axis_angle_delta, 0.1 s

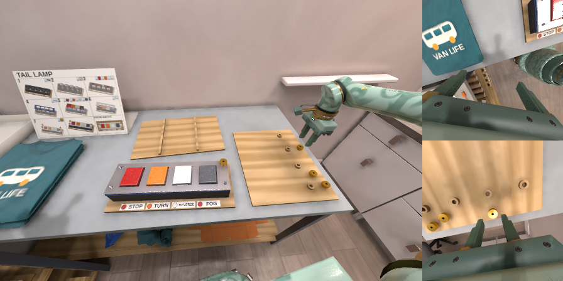R 493 -502 852, 0 0 -100, 98 -18 0, 38. L 425 444 1015, 0 0 -100, -66 -75 0, 110. Base. Head -14 46. Camera 191 -20 1268, 68 -17 -72, -25 -97 0

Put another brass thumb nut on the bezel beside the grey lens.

right position: 0.0 0.0 -0.5
left position: 0.0 0.0 0.0
base: 0.0 0.0 0.0
